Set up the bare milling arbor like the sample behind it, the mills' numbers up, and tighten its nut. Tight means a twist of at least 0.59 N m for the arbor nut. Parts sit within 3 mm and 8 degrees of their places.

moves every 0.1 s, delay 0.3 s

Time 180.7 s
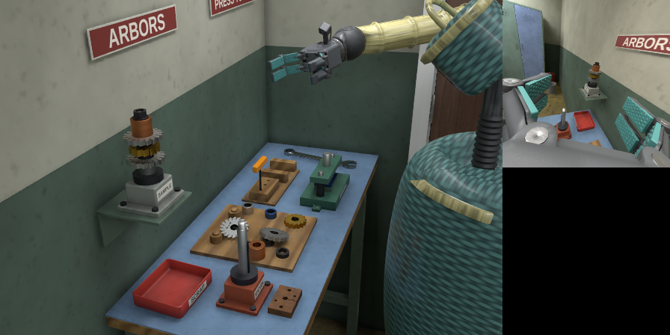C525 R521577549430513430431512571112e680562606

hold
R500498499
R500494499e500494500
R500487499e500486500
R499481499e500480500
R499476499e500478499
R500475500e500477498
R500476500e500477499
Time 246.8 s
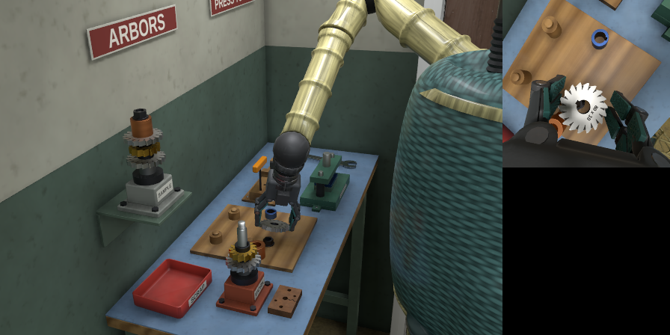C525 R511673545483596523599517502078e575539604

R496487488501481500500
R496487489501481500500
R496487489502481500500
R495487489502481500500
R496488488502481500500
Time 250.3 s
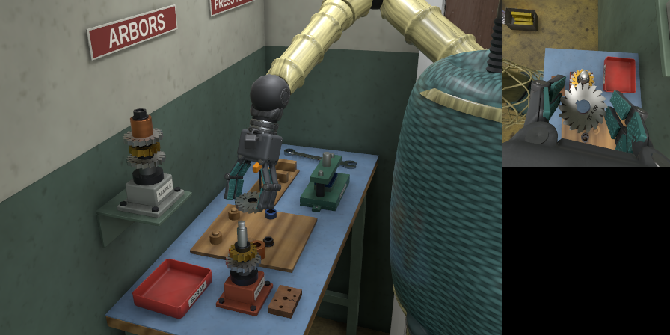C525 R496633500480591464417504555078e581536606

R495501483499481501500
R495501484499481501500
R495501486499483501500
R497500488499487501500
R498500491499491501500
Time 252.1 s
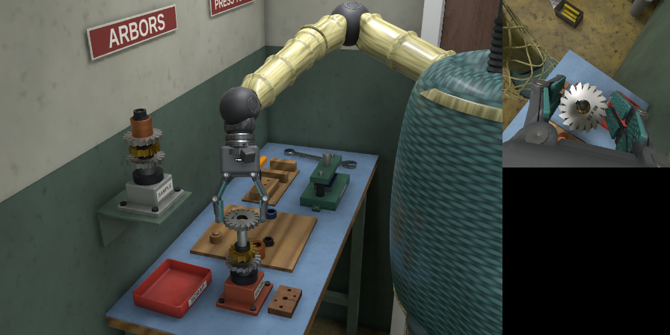C525 R492638487500589454400502503078e564560606

R500519500
R500514500
R501507500
R501502500501500500500
hold
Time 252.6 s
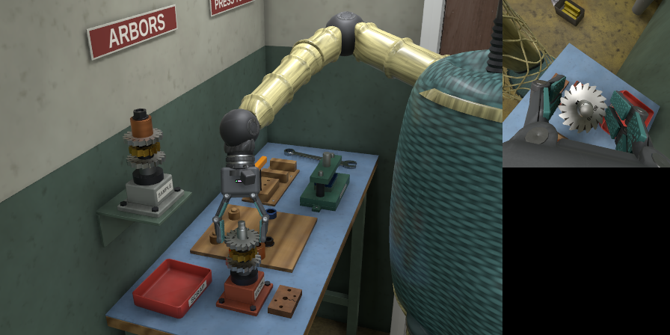C525 R491650487500589454400502503078e561567606

hold
R501503500500500500518
hold
hold
hold
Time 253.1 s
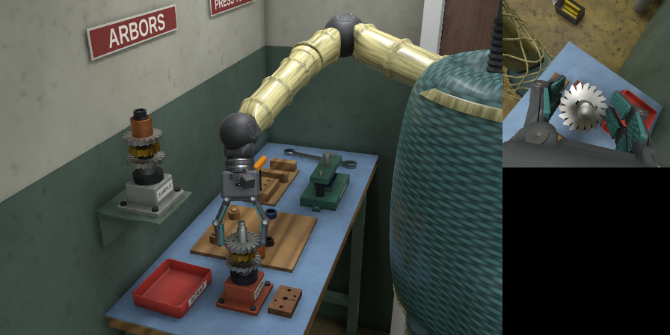C525 R491651487501589455400502503078e561567606

hold
hold
R500493509
R501486520500501500462
R502480530500504500500
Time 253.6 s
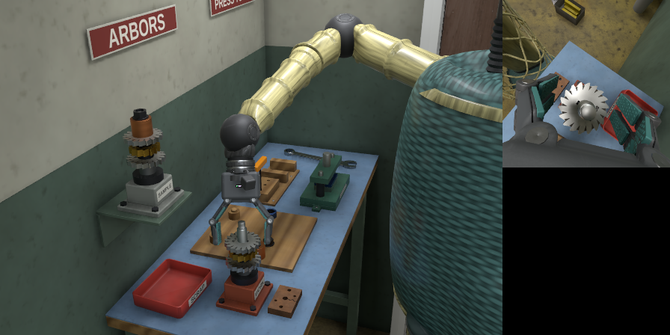C525 R492652487501589455400502503096e561567606

R504480534500507500500
R504488528500512500500
R505498519500516500500
R505503513500518500500
R505503512500519501500
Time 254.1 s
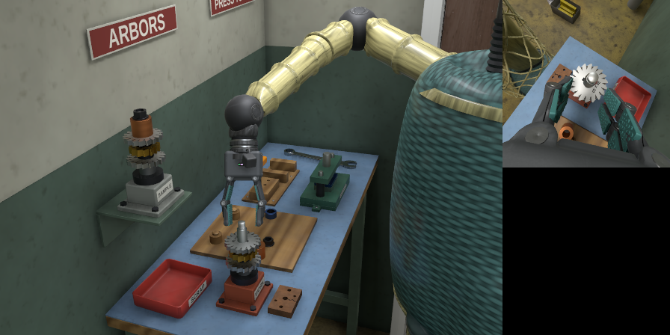C525 R493643501495589455401502514058e574563614

R506503512500519501500e516474499
R506503512500519500500e514472497
R506503512500519500500e513474496
R505504512501519500500e510477495
R505505511501519500500e508476494
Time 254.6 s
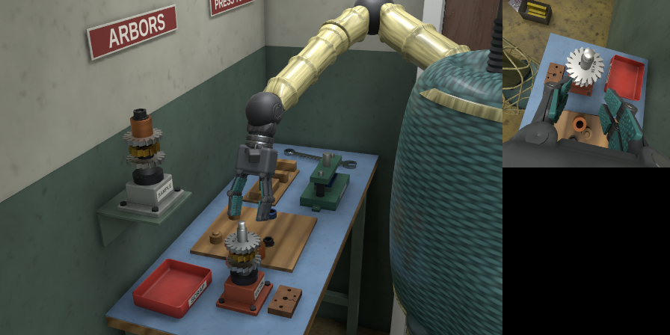C525 R496645508480589459412502547058e583551615

R505505510500519500500e506476492
R505506510500519500500
R504506510500519500500
R504507509500519500500
R504508509501519500500
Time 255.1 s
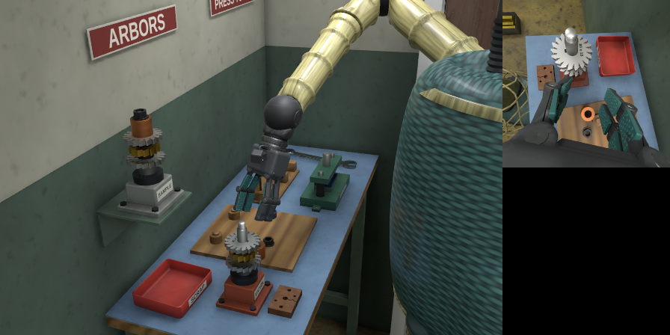C525 R498648514468589468431501572058e587542612

R504510508501519500500
R503510507500519500500
R503510506500519500500
R502511506500520500500
R502512505500520500500
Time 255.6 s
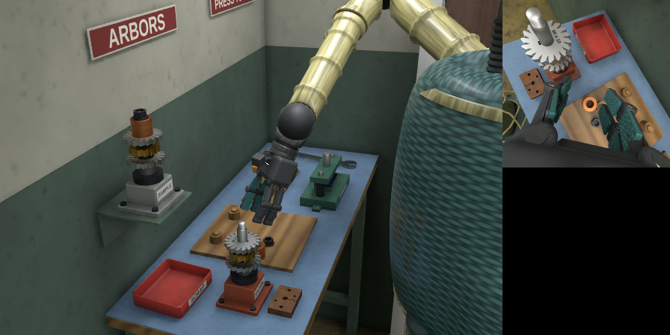C525 R500652518459589482460501592058e587537610

R503513505501519500500
R502513505501519500500
R502513505500519500500
R502513505500518501500
R502512504500517501500
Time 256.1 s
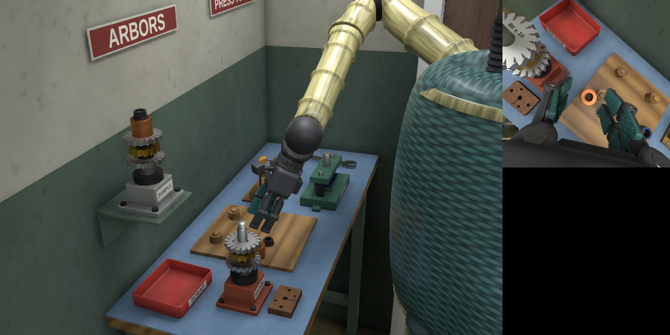C525 R502659522455589499499500600058e580546611

R502509503501514500500
R501506502501510499500
hold
R500501500500501500500
hold
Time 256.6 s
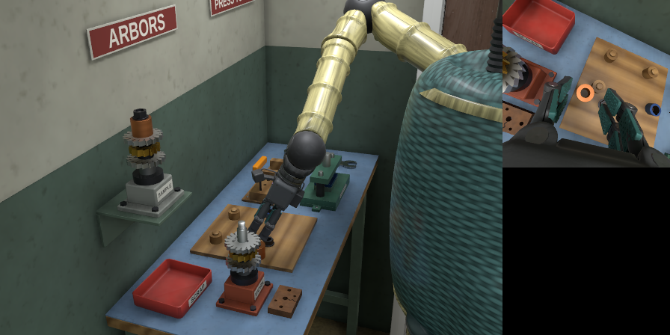C525 R503665524457589512527500596058e574553610

hold
hold
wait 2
R496508501
R491517503
R489522504
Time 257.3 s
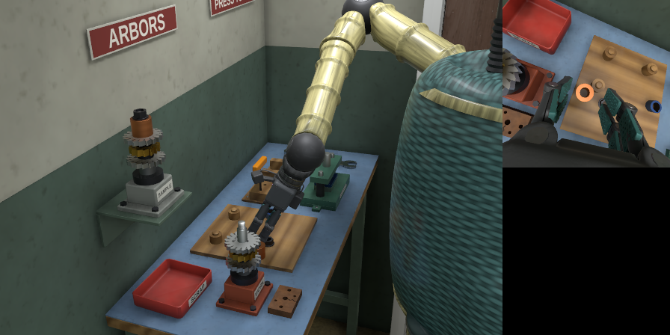C525 R503665524457589513527500596058e574553610

R489521504
R491517503
R493514501
R496508501
hold
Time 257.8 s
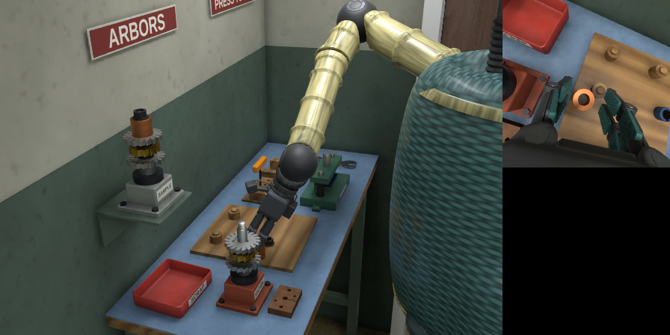C525 R498674526457589513527500596058e569561610

hold
R501500499500500500479
hold
hold
hold
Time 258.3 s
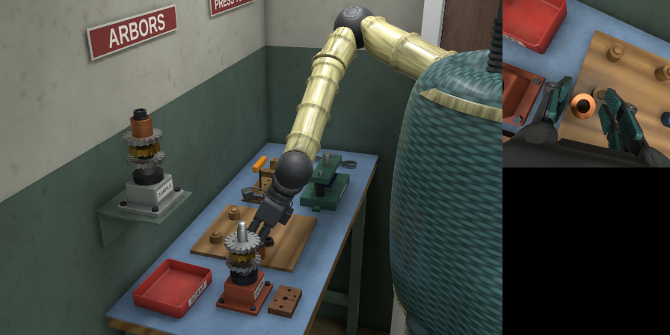C525 R497677526457589513527500596058e569563610

hold
hold
R500487499
R499474497500498500500
R498460490500493500500
R497451482500488500500
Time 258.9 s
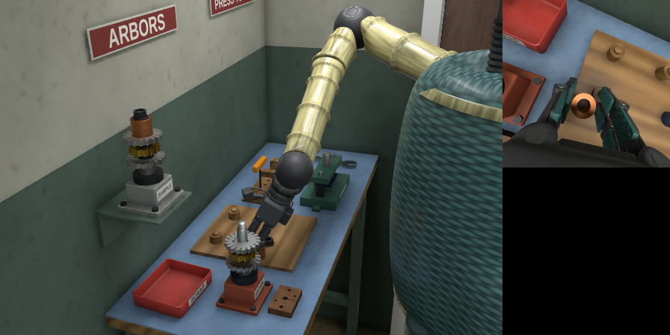C525 R497677526457589513527500596041e569563610

R496447479500486500500e513461491
R495447477500485501500e514463491
R495447476500484501500e514465490
R495447475500483500500e514467489
R494449471500482500500
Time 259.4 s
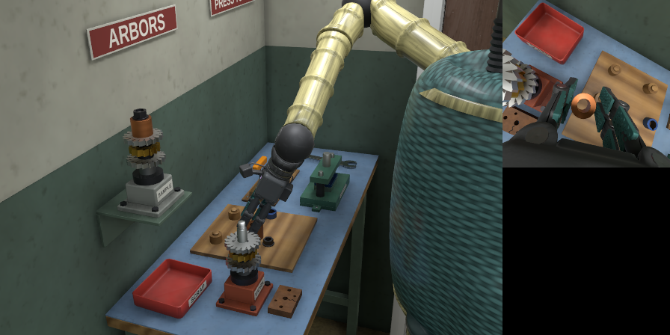C525 R496657520456589506513500599041e574546607

R493454467500482501500
R491468460500482501500
R490484457500483500500
R492496462500487500500
R494501473500492500500
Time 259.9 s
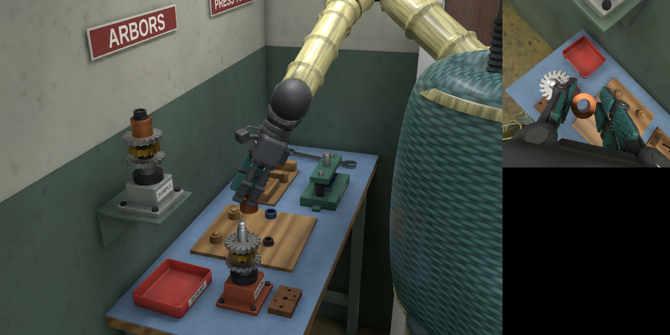C525 R493630505455589492482499598041e579529601

R498501486499496501500
R500499496499498501500
R500499500
hold
hold
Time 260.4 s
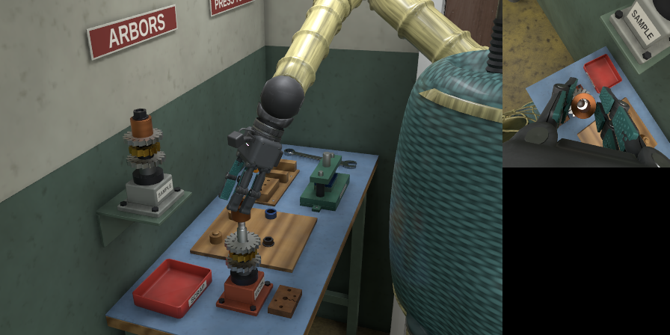C525 R490627489457589483462499593041e570529594

hold
hold
R501506500500501499500
R501514500500501498500
R500518500
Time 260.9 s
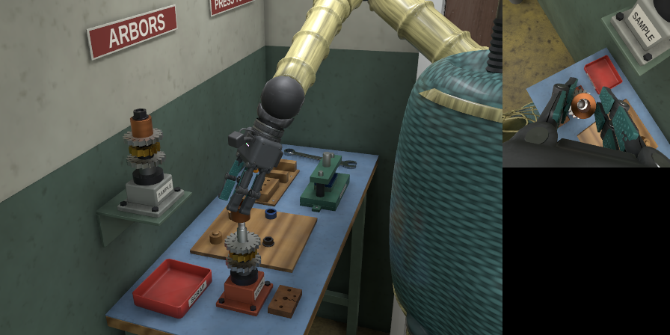C525 R489627489457589483462500592041e570529594

R500518500
R501519500
R501519500
R501517500e492513502
R500512500
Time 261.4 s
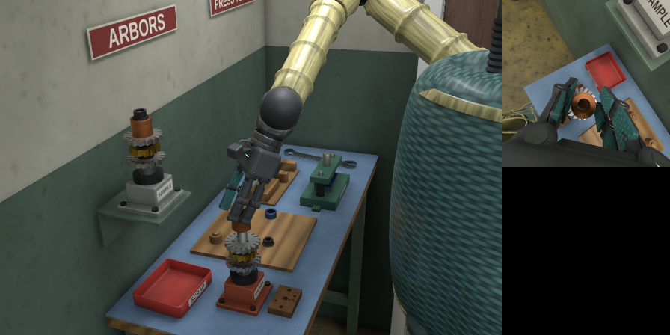C525 R489634489458589483463500593042e567532594

R501505500
R501501500
hold
hold
R500502499500500500516
